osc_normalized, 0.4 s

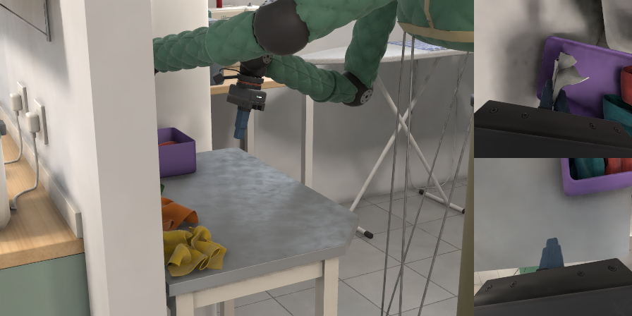R 563 -184 101, 23 7 -97, 26 -97 0, 0. L 891 -256 125, 56 10 -82, -81 -14 -57, 4. Base. Camera 1019 1442 560, -25 -92 -30, -96 27 -2

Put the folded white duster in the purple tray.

[0.000, 0.000, 0.000, 0.000, 0.000, 0.000, 1.00, -0.004, -0.003, -0.056, 0.000, 0.000, 0.000, 0.89, 0.000, 0.000, 0.000]
